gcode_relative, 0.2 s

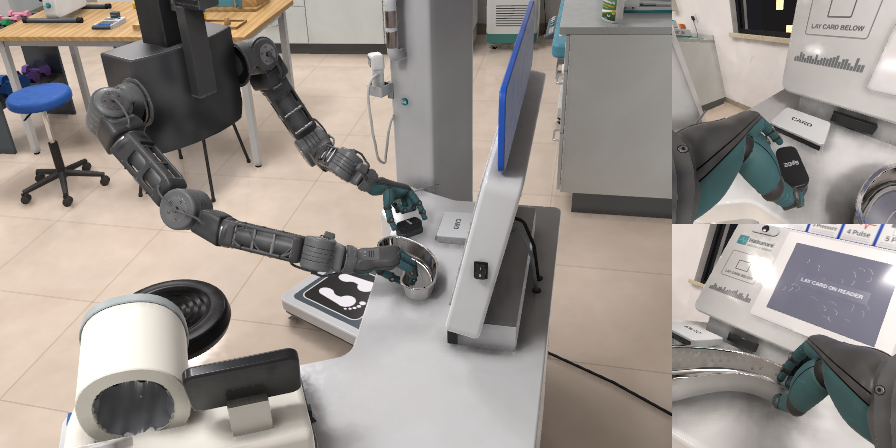R 755 2 38, 26 51 -82, 72 46 51, 18, tips 15 30 124, 21 64 126, 4 62 125, -12 63 122. L 600 216 34, 58 -21 -79, -34 -94 0, 52, tips 15 -2 125, 15 -95 126, 7 -44 74, -9 -40 66. Base. Camera 1693 -1132 1039, -62 61 -50, 74 67 -9

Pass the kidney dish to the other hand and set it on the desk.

T1 G91 G1 X0.0 Y0.0 Z0.0 A0.0 B0.0 C0.0 S17.4
T2 G91 G1 X2.1 Y-1.8 Z-3.3
T2 M100 (thumb) -0.1 -4.2 0.4
T2 M100 (index) 0.1 3.6 1.0
T2 M100 (ring) -1.3 0.0 -0.3
